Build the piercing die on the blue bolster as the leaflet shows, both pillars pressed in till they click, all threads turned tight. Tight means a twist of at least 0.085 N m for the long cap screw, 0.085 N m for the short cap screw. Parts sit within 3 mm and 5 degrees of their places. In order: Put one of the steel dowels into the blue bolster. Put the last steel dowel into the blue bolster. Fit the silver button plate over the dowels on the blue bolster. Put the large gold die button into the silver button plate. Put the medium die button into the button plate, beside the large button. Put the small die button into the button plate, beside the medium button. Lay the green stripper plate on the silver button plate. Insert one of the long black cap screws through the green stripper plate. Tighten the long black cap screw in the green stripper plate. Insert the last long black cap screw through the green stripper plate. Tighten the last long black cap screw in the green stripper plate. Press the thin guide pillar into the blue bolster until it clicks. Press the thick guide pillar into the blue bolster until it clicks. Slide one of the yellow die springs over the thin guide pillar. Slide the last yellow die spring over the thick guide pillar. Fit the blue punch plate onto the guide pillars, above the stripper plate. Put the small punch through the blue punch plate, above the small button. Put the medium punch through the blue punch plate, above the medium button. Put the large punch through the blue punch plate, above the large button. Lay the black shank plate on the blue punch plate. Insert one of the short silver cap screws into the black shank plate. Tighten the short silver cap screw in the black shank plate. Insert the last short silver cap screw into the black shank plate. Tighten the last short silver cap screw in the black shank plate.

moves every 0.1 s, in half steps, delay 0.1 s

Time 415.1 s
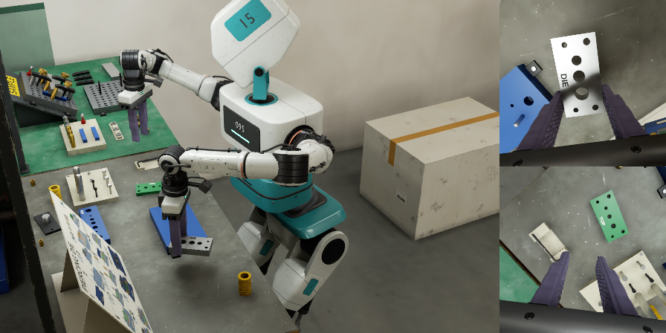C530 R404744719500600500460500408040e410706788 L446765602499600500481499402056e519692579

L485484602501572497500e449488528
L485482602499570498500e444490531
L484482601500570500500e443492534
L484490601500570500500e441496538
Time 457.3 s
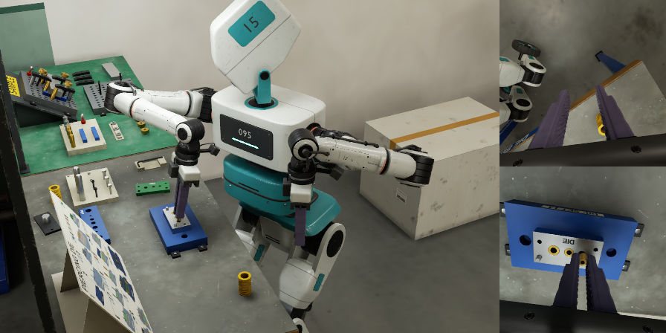C530 R442765637481598492537500407011e398696691 L526744578500600500489500401039e596701592

R499508503
R499506503
hold
hold
hold
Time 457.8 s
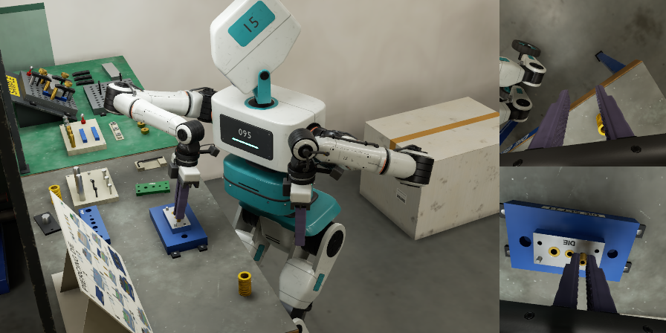C530 R442766637481598492537500407011e398697692 L526744578500600500489500401039e596701592

R500502500
R500506500
R501506502
hold
R500506500502500499500
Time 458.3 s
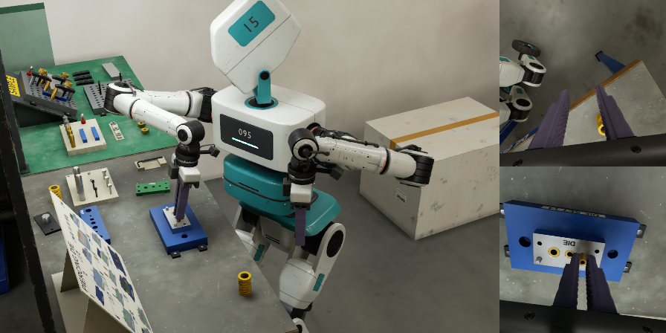C530 R442767637481598492537499407011e397697692 L526744578500600500489500401039e596701592

hold
hold
R499504503
R499502503
hold
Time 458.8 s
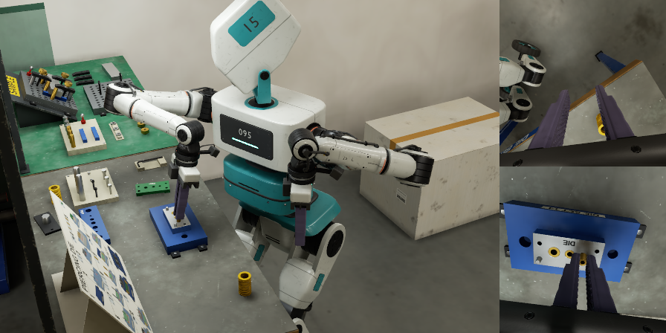C530 R442767637481598492537499407011e397697692 L526744578500600500489500401039e596701592

hold
hold
hold
R500502500
R500504500
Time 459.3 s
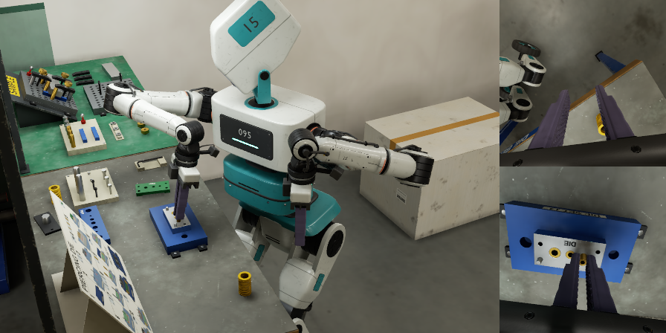C530 R441767638482598493537500407011e397697692 L526744578500600500489500401039e596701592

hold
hold
hold
R500506500
R500514500
